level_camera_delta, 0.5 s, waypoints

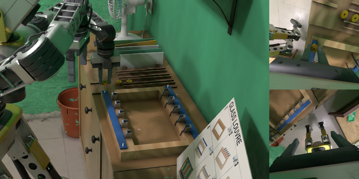R -147 615 1183, 0 100 0, -18 0 -98, 110. L -80 837 1517, -1 100 0, 97 1 23, 24. Base. Camera 941, 2 50 87, 100 -5 0

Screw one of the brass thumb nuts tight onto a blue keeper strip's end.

L502512501500500500476 B500500500
